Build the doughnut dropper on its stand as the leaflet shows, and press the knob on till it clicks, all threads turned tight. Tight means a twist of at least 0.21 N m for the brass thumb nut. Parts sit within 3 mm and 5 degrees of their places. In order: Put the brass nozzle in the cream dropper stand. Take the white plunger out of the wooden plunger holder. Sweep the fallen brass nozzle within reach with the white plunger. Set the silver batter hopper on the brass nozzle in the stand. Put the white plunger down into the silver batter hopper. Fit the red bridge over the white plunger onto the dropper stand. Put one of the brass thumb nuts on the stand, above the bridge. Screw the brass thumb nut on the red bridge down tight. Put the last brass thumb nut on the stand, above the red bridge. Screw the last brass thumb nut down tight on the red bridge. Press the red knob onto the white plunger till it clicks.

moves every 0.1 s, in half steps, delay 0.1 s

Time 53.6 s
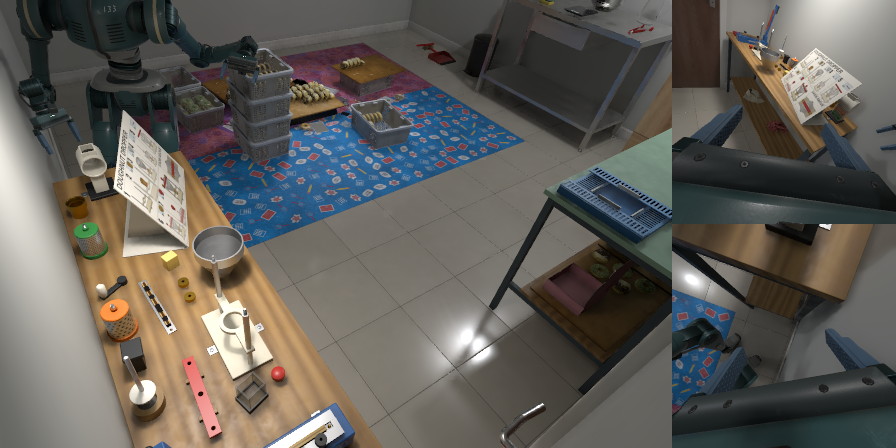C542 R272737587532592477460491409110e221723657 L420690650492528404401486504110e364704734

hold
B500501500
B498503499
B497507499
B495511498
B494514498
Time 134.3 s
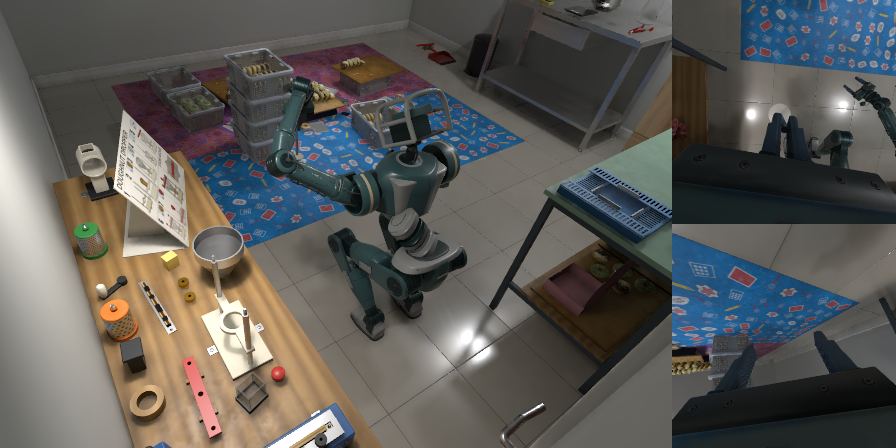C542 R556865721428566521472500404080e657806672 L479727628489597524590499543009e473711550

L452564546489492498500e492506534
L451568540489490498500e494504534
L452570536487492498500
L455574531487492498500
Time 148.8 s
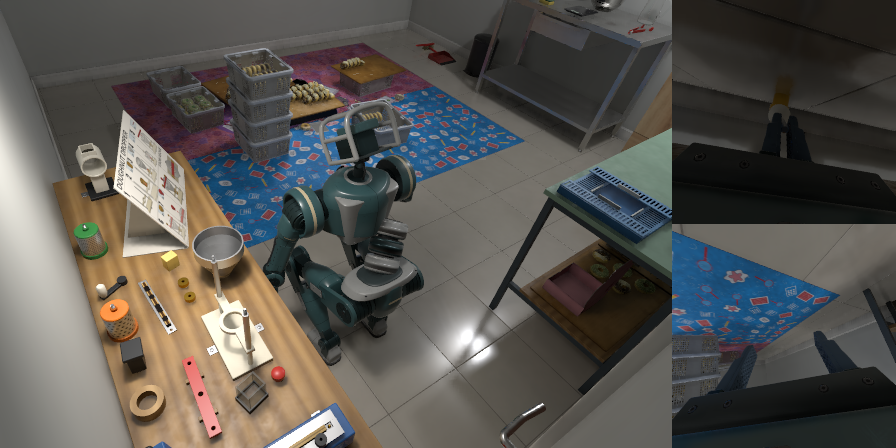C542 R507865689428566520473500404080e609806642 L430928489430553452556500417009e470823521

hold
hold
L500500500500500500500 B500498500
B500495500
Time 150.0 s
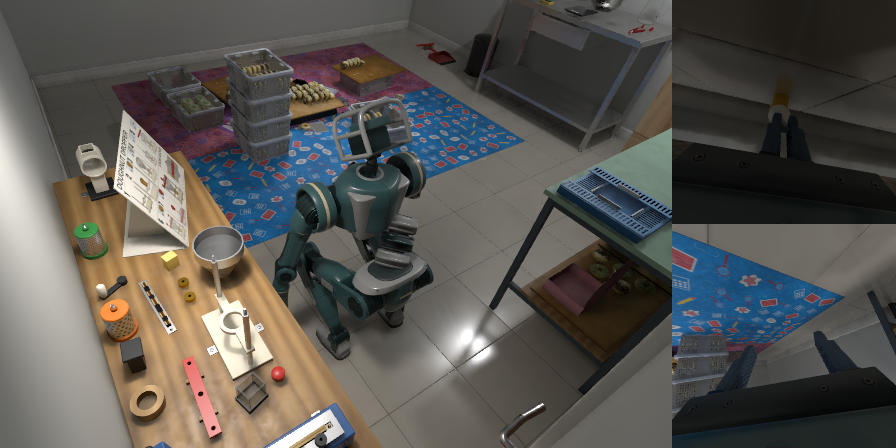C542 R519865697428566520473500404080e622806650 L442928497430554452556500417009e483823530

B500466500
B500465500
B500463500
B500462500
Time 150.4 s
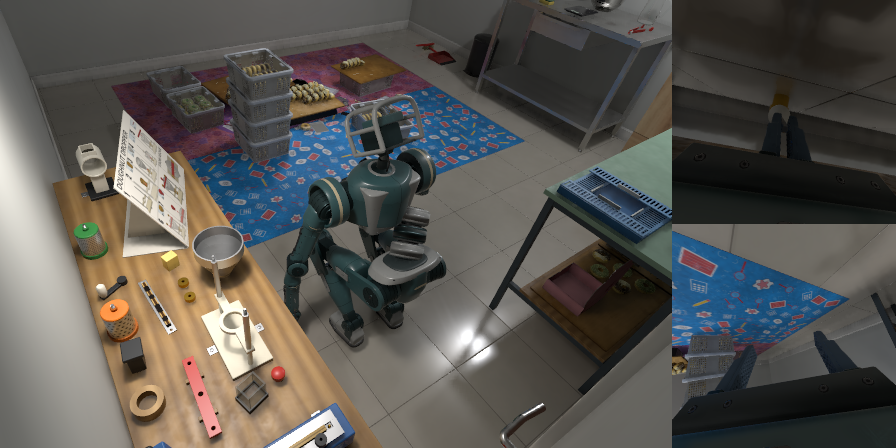C542 R531865705428566520473500404080e634806659 L454928505430554453556500417009e495823538

B500461500
B500461500
B500461500
B500461500
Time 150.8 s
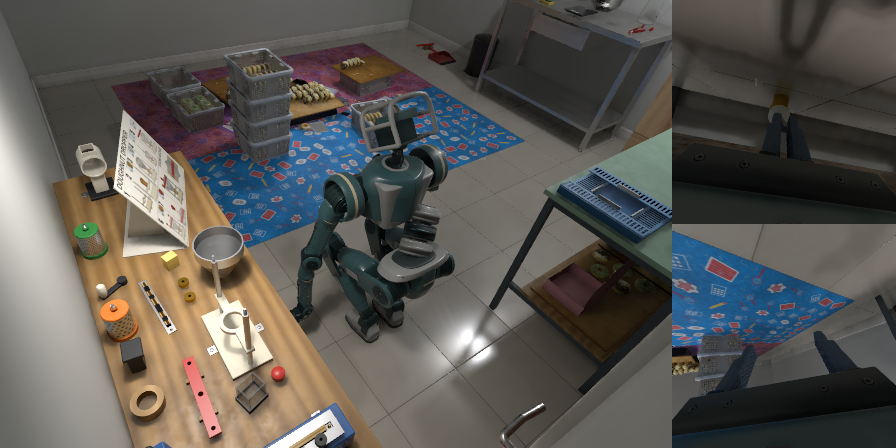C542 R545865715428566520473500404080e648806668 L468928514430554453556500417009e509823547

B500462500
B500463500
B500466500
B500468500
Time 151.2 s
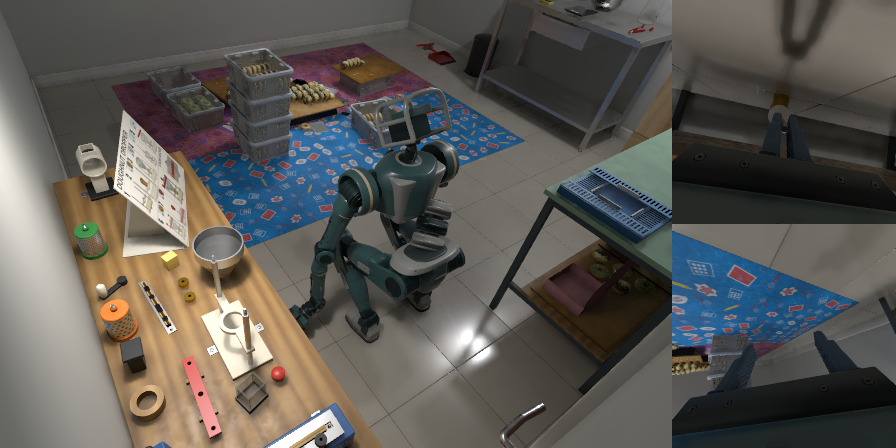C542 R558865724428566520473500404080e661806677 L481928523430554453556500417009e522823556

B500470500
B500473500
B499476500
B499480500
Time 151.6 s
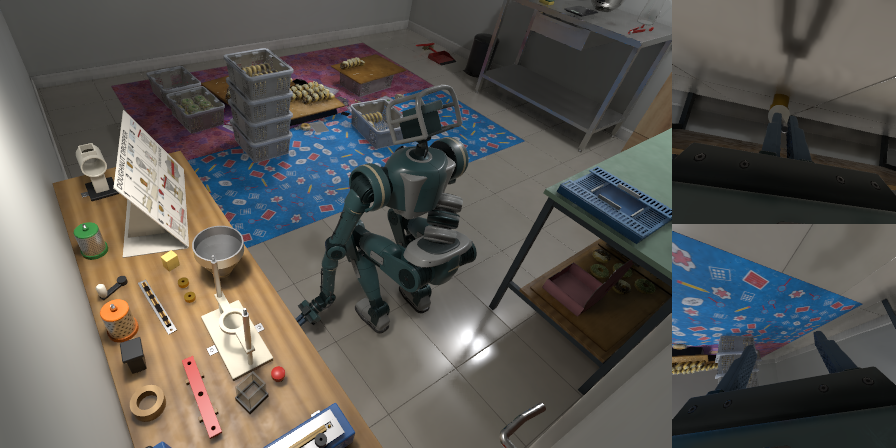C542 R568865731428566520473500404080e671806683 L491928530430554453556500417009e532823563

B500483500
B501487500
B500490500
B500494500
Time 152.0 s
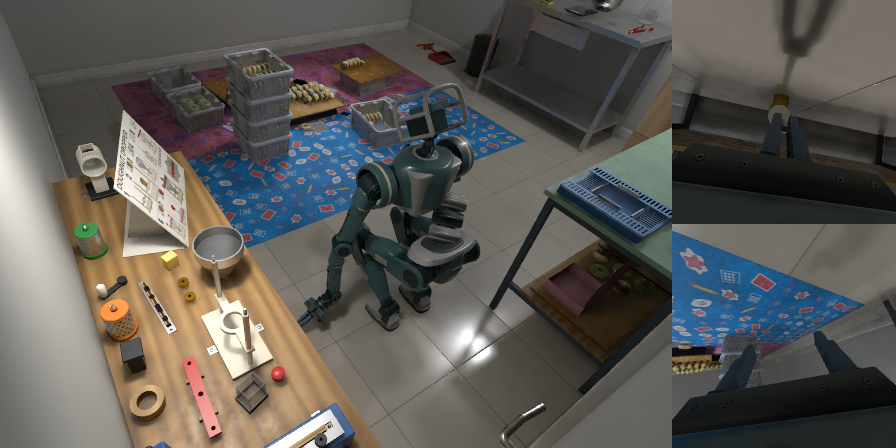C542 R574865734428566520473500404080e676806687 L497928534430554453556500417009e537823566

hold
hold
hold
hold
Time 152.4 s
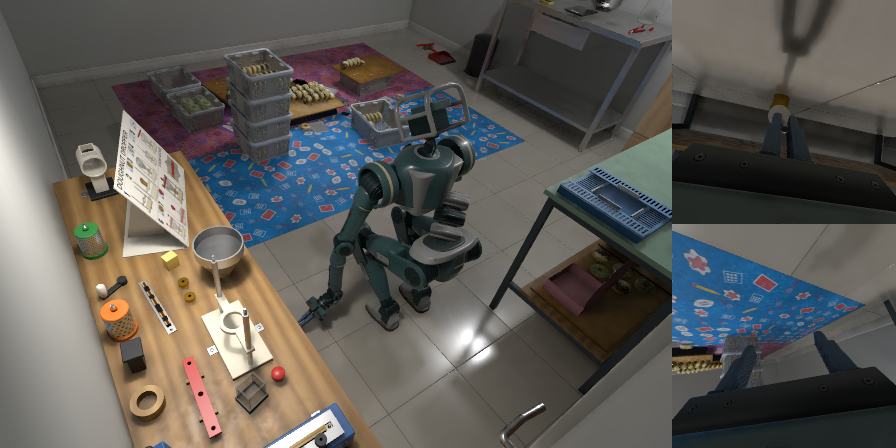C542 R575865735428566520473500404080e676806687 L498928534430554453556500417009e537823566

R502502498504496499500 L500490500
R505506495506492497500 L498476498
R511512492511488496500 L495458497
R515516491515484495500 L494446499500498502500
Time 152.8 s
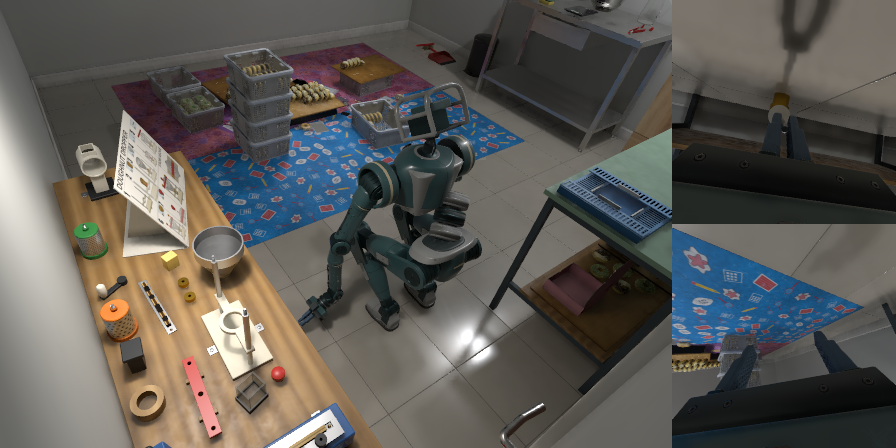C542 R575865734428567520476502403080e677806687 L498926535430554453556500417009e531821566

R520520488519480492500 L482448522503492507500
R522522490521476492500 L464456548509486513500
R524522489523474492500 L452466568513480516500
R527522491523476493500 L446468578516476517500
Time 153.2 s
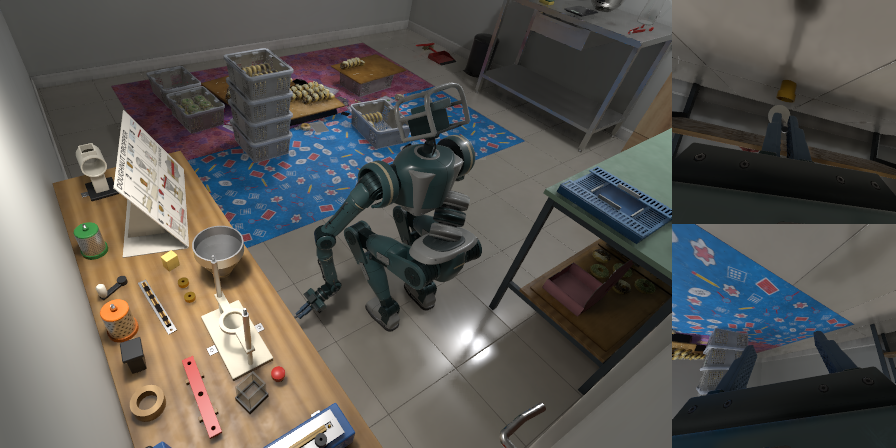C542 R580870732429568518492518402080e680804688 L492915541431553451562507422009e513811567

R528522488523476492500 L447468586516474517500
R529522492521476492500 L451464583518476517500
R529522490521474492500 L453460584517476515500
R529522492523476493500 L455456582517476515500
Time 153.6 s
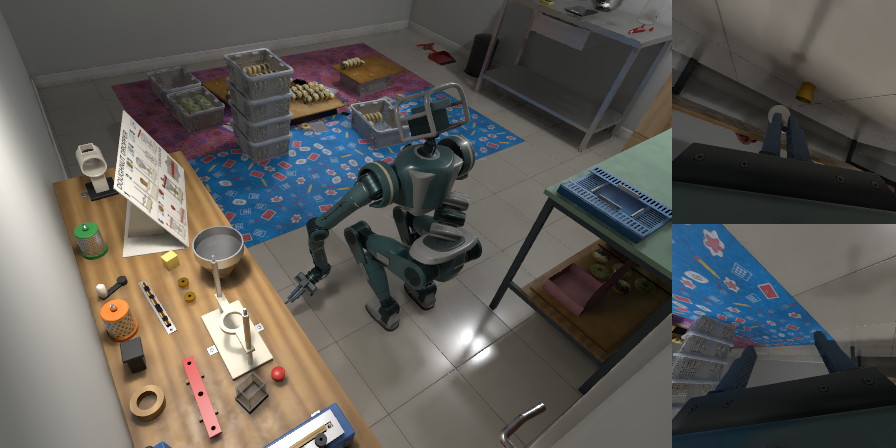C542 R586875730429569516511534407080e683802688 L481908559435552445573524436009e506805573

R529522490523476493500 L457454584519476513500
R531520492521474492500 L459452585519476513500
R531520490521474492500 L463448581518478511500
R533522490523476493500 L467444582518478511500
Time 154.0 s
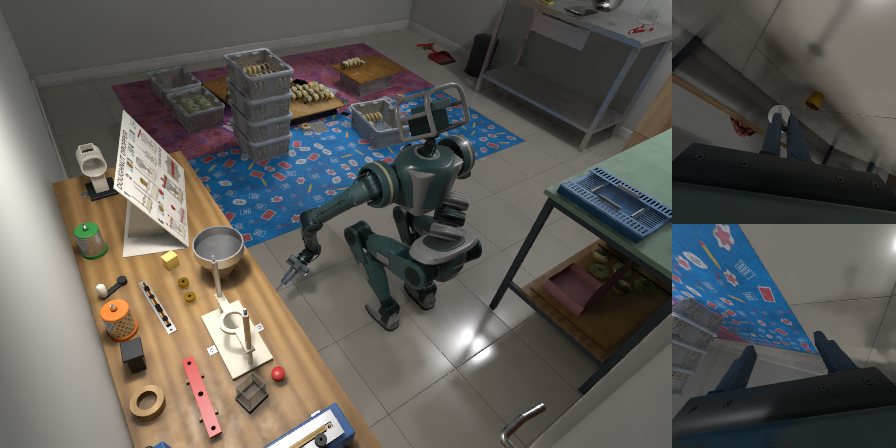C542 R591878728430570515527546416080e686801687 L473899575440554441580536453009e501800576

R531520490523476493500 L469440579518478509500
R531520492523474492500 L471440579520478506500
R533520490521474492500 L474436578520478506500
R534520487521474494500 L476432576520480506500
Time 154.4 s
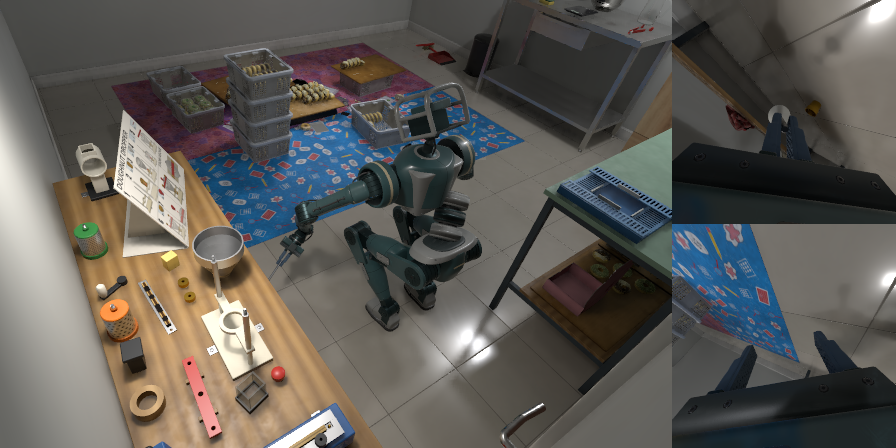C542 R599883726431571514547558433080e689801685 L466885594448561440585547476009e494791580

R532518488523474493500 L480428575519480504500
R532518488523474493500 L482426573519480504500
R532518488521476494500 L485426570519482502500
R534520485521474492500 L487422572521484502500
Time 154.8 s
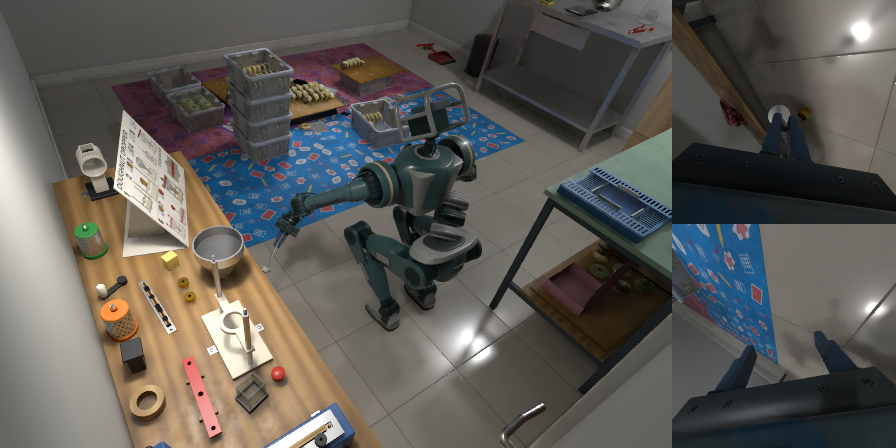C542 R606887723432572513560565453080e693802682 L461870610456569442585552496009e490783583

R531518484521474492500 L491420567520484500500
R531518482523474493500 L495416566520484500500
R531518482521476494500 L495414560520486498500
R531518482521474494500 L499412557520486498500
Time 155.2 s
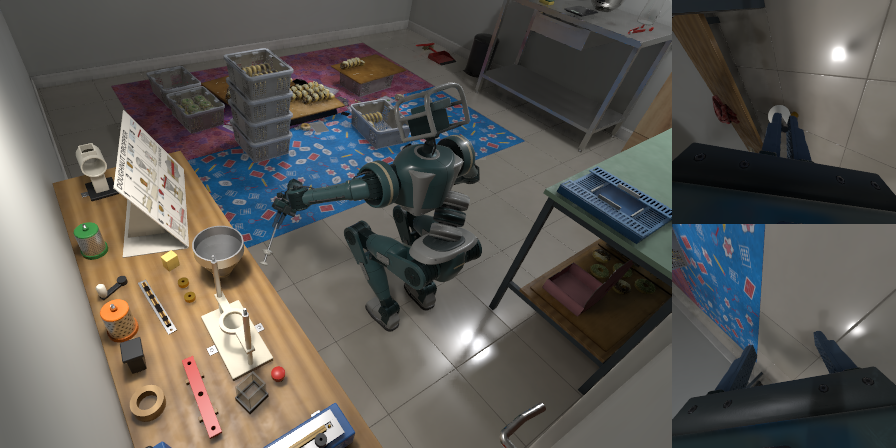C542 R613891720434574512570567476080e696802678 L460852624463578449585550515009e487776584

R531516480521474492500 L501410557520488498500
R530516478521474492500 L504408554520488498500
R530516478521474494500 L508406549520490496500
R530516476521474494500 L511406545518492497500
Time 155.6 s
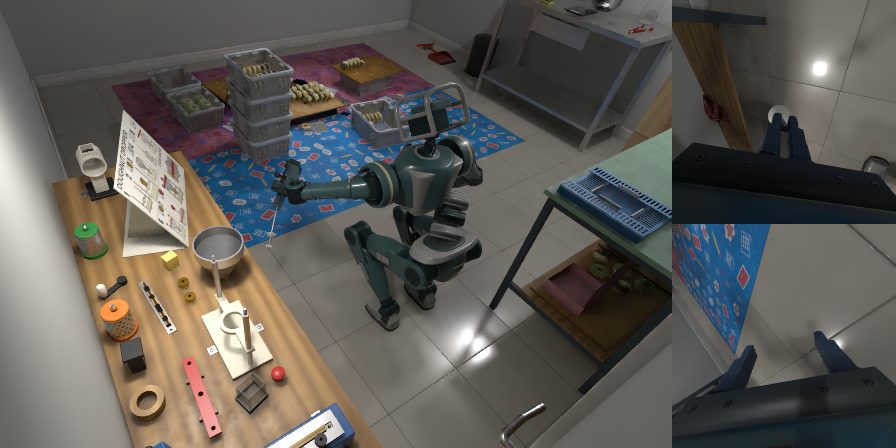C542 R619895715435576511576565500080e699802674 L460833636469586459584545530009e485769585

R530516474521474492500 L512402542520492496500
R530514476521474492500 L515402538520492496500e492456500
R532514474521474494500 L517400533519494494500e490436500
R529514472519474494500 L520400531519496494500e491432498
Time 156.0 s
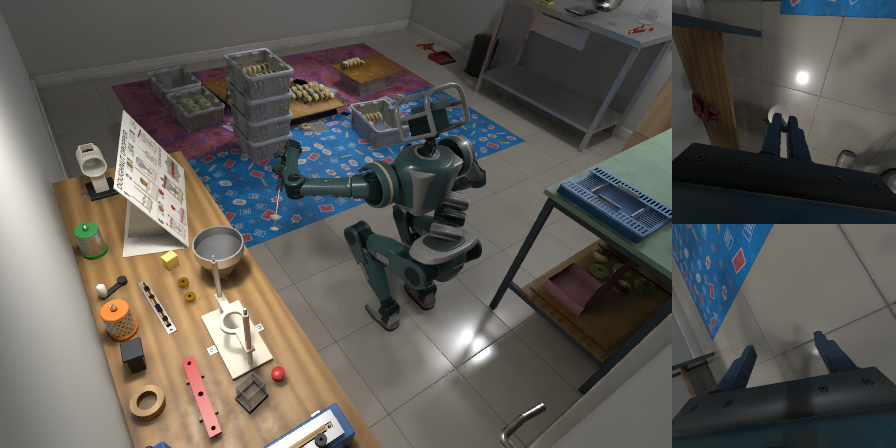C542 R626898710438577510577559525080e702802671 L463812645474592471584537541009e483759585

R529512472519472492500 L523398526519496494500e494436491
R529512472519472492500 L527398523519498494500e498436488
R531512472521474492500 L530398517518498497500e500434490
R530512468519474492500 L533396512518500497500e502438481
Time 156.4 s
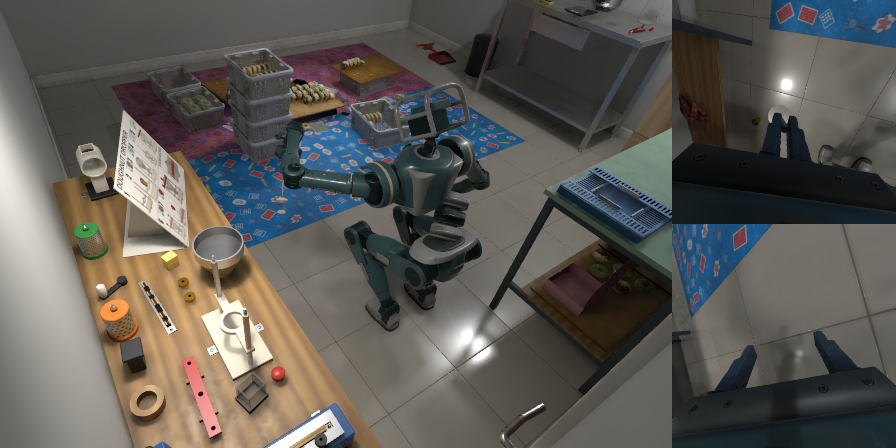C542 R632901704440579509572550548080e705801667 L468790650479596484584526548009e482745583

R529510470519472492500 L534400508517500495500e504444481
R531510470519472494500 L537400503519502494500e506444478
R531510470519474494500 L540402498518504497500e507448474
R532510467519474492500 L543402492518504497500e509452474
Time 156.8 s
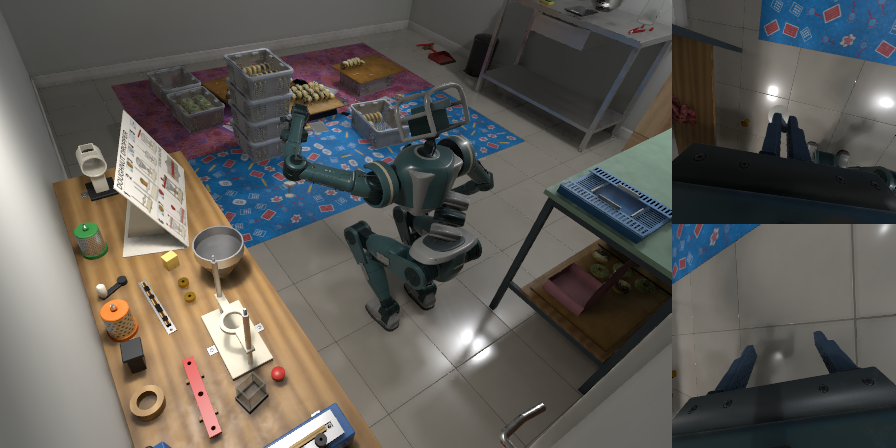C542 R639903697442581509563538568080e708800662 L476769651482598498585517550009e484733578

R531508470519472492500 L544404487517504495500e511456471
R531508470517472493500 L548406483516506497500e512456469
R533508469517472493500 L550408476516506497500e514458467
R533506469517472493500 L554412471516508499500e516460464
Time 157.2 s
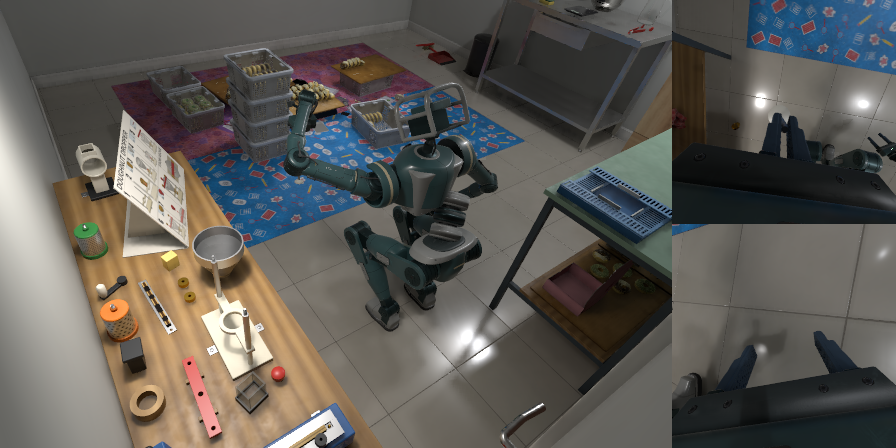C542 R645905691445583508549525584080e712798658 L486748648485598510587509548009e486724572

R535506469517472493500 L555414467516508499500e517464462
R535504471517472493500 L556420463514510499500e514474467
R535504471517472493500 L557424458514510499500e516476464
R534504473515472491500 L555432457513510502500e517476462
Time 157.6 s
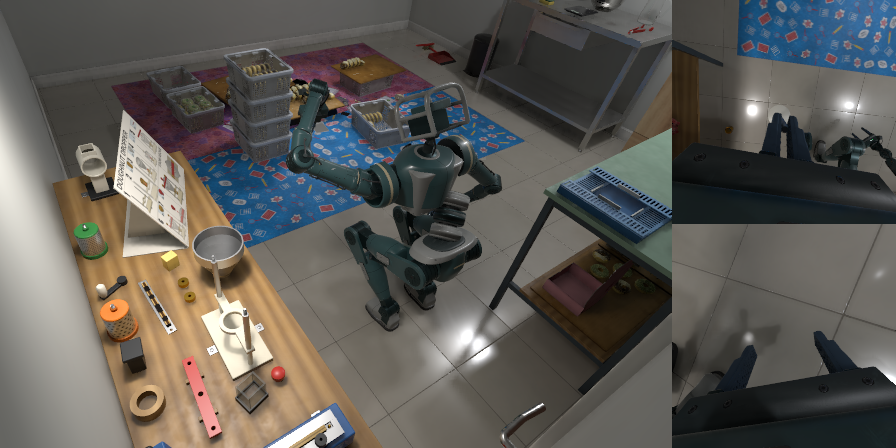C542 R653906684447585508531511594080e715796654 L497731640487597522590502543009e489718564

R528504478513478493500 L547446460511508502500e514482469
R525502483509482496500 L538458466509506502500e510490476
R518500488506488497500 L526472475506506501500
R511500494504492497500 L517482484
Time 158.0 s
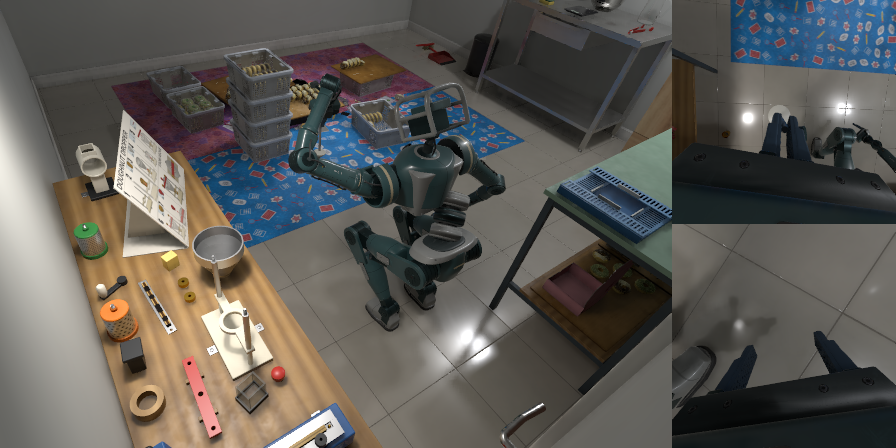C542 R659906680450586507516502599080e717794651 L507720632487594531592501539009e492715559

L509494492
hold
R500500500
hold
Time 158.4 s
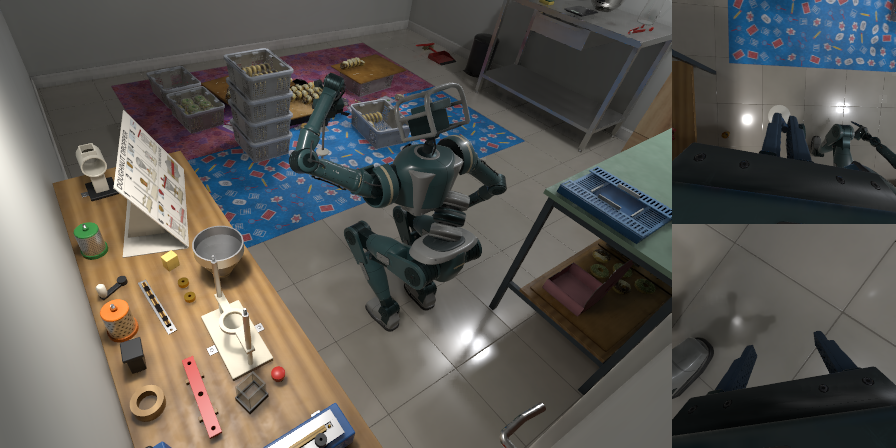C542 R660906679450587507514500599080e717794651 L508719630487594531593500538009e492715558

L498498500502500500500
hold
hold
R502502500
hold
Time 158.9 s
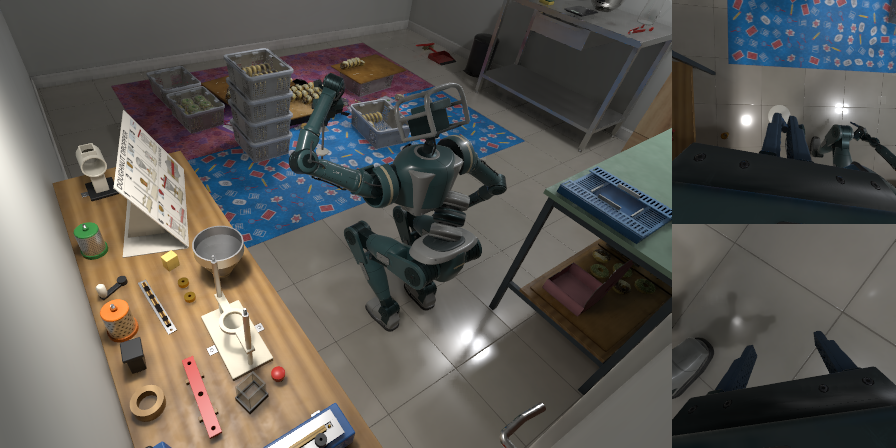C542 R660906679450587507514500599080e717794651 L508719630487594532593500538009e492715558

hold
hold
B500501502
B500503507
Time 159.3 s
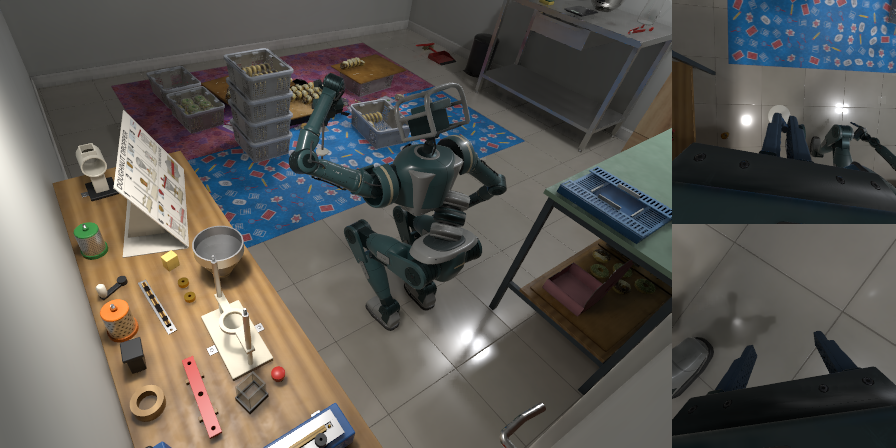C542 R660906679450586507514500599080e717794651 L508719630487594532593500538009e492715558

B500505514
B499508522
B498512530
B498515538
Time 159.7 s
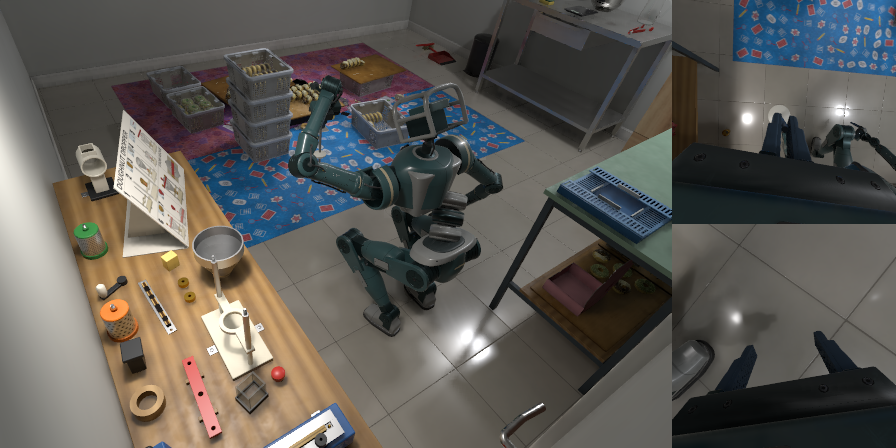C542 R654906680450586504509500600080e713794654 L505719623486594531591500542009e492715552

L500500500 B498517544
B498520551
B497522557
B497524563
